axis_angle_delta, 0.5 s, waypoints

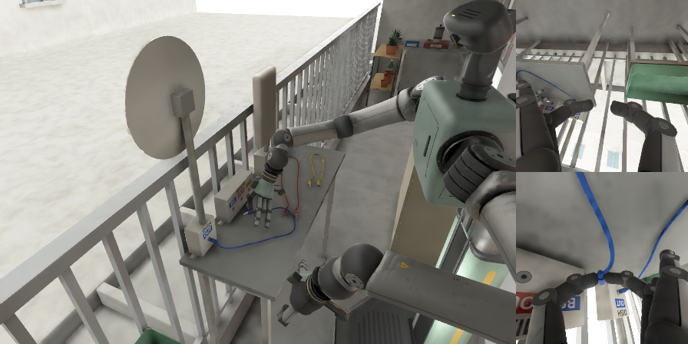R 651 -33 55, 37 39 -84, -64 76 8, 7, tips 0 -14 129, 23 88 141, 0 11 131, -23 85 142. L 443 400 169, 43 -29 -86, 34 93 -14, 22, tips 0 21 129, 23 -101 131, 0 -19 131, -23 -103 129. Base. Camera 386 882 866, 21 -81 -55, -97 -23 -3

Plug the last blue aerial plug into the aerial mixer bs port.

right position: -1.4 7.5 4.6; rotation: 0.19 0.09 -0.98 30.4; gripper: 0.0; thumb: 0.0 1.7 -1.2; index: 0.0 -0.3 0.2; middle: 0.0 -2.6 -2.0; ring: 0.0 -0.1 0.0
left position: 0.0 0.0 0.0; gripper: 2.2; thumb: 0.0 0.0 0.0; index: 0.0 -0.2 -0.2; ring: 0.0 0.1 0.1
base: 0.0 0.0 0.0
